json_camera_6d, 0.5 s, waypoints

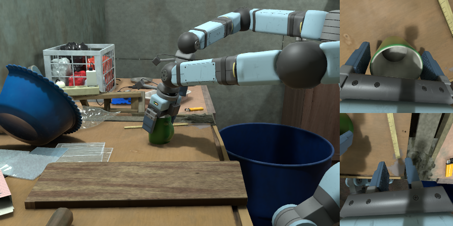R 35 -78 1203, -17 95 26, -18 -29 94, 34. L -36 33 1072, -27 84 47, 61 -23 76, 94. Camera 404, 1 -96 -29
{"right": {"position": [0.035, -0.078, 1.203], "rotation": [-0.968, -0.114, -0.223, -0.183, -0.287, 0.940], "gripper": 0.034}, "left": {"position": [-0.036, 0.033, 1.072], "rotation": [-0.742, -0.496, 0.452, 0.613, -0.228, 0.756], "gripper": 0.094}}

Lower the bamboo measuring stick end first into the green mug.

{"right": {"position": [0.035, -0.075, 1.204], "rotation": [-0.970, -0.100, -0.222, -0.184, -0.292, 0.939], "gripper": 0.034}, "left": {"position": [-0.035, 0.027, 1.069], "rotation": [-0.745, -0.494, 0.448, 0.608, -0.229, 0.760], "gripper": 0.065}}
